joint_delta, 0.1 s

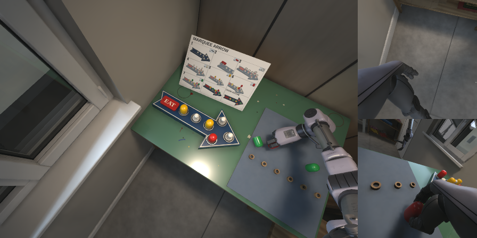R joints 1 46 56 85 -84 -120, 271 -548 866, -1 0 -100, 8 100 -1, 32, tips 14 23 124, 23 70 125, 5 71 125, -11 40 61, -27 37 55. L joints -34 0 51 6 -32 0, -168 256 660, -79 -9 -61, -61 -3 79, 96, tips 15 12 123, 26 -105 124, 5 -106 125, -16 -106 122, -40 -102 103. Torso joints 646. Base. Camera 214 -15 1733, 35 -10 -93, -27 -96 0

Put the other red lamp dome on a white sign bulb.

R438528639547551639485t503532489i499482495m500483494r500501497l500501498 Lt500500500i500500500m500500500 B500500500
